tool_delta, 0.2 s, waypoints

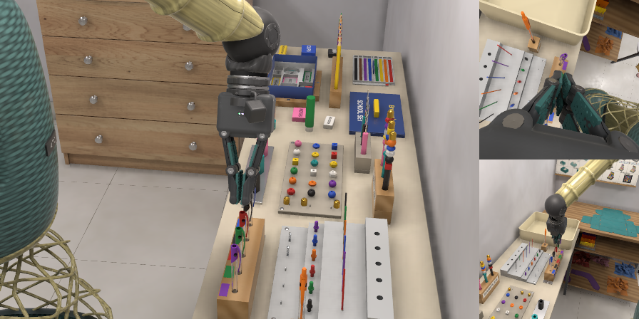R 1 557 822, -6 91 -42, -99 0 15, 3. Camera 744, 0 52 85, 100 0 0

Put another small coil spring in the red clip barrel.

R497501507500500500497
